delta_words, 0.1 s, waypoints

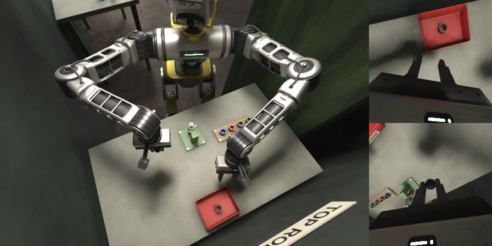R -98 599 178, 0 100 0, -100 0 -7, 24. L 167 695 86, -2 94 -35, -100 -1 3, 41. Base. Camera 793, 0 91 42, 100 0 0

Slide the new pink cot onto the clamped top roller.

R right 0 tipaway 0 close 24 L right 30 down 10 away 100 tipaway 11 ccw 3 B499500500
